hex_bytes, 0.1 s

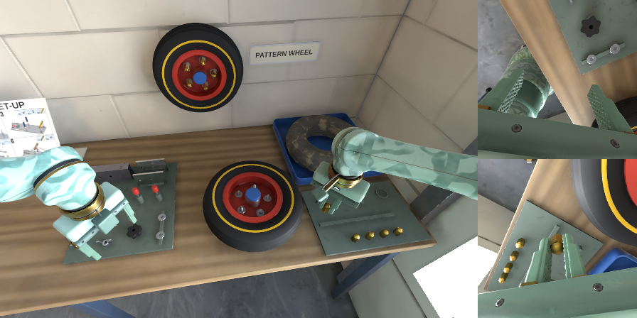R 229 524 320, 1 100 0, -79 0 62, 16. L -276 489 225, 0 100 -1, 51 0 86, 87. Base. Head -9 47. Camera 676, 0 73 68, 100 0 0

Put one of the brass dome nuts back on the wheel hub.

7F48FF7F78008035A7E74800800800800800800369800800800800800
